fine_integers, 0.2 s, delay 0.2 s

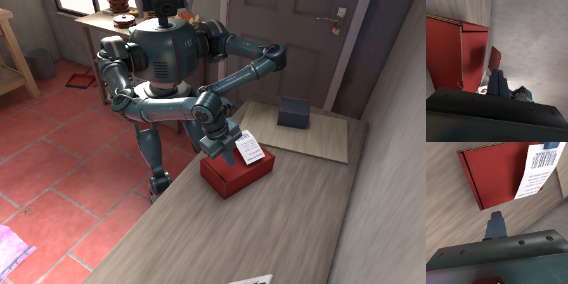R 631 -47 151, 12 32 -94, -16 94 29, 0. L 514 53 138, 99 6 -16, 16 2 99, 0. Base. Camera 1118 -386 742, -65 37 -66, 48 87 2
63139,-4664,15058,-2170,29519,4667,0,51443,5328,13831,12874,13790,11685,0,0,0,0

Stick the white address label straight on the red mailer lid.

63121,-4669,15061,-2171,29517,4667,27,52006,2200,11659,12647,14427,11970,0,18,-15,-1
